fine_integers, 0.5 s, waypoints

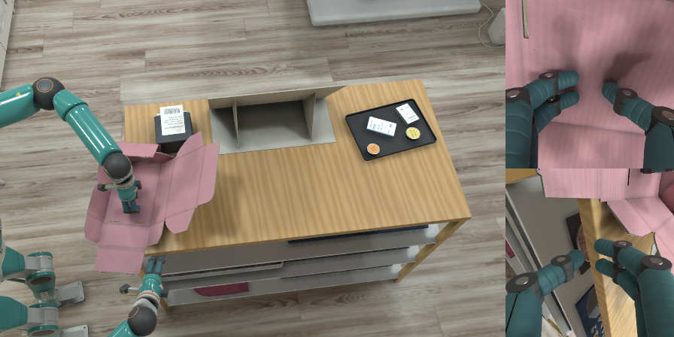R 553 -157 849, 21 75 -63, 21 59 78, 9, tips 0 -14 145, 12 13 147, -12 13 147. L 515 73 838, -2 0 -100, 22 98 -1, 23, tips 0 21 144, 12 -19 145, -12 -18 145. Base. Camera 697 -610 2203, 14 45 -88, 96 -27 1
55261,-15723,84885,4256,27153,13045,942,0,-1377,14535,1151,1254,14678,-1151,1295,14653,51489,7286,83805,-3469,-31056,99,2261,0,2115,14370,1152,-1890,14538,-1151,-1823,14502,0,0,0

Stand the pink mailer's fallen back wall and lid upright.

55574,-15777,84990,4263,27153,13046,920,0,-1405,14546,1152,1232,14617,-1151,1253,14629,51371,7355,82642,-3471,-30952,204,1617,0,1753,14429,1151,-1652,14553,-1152,-1566,14460,-4,-1,-2
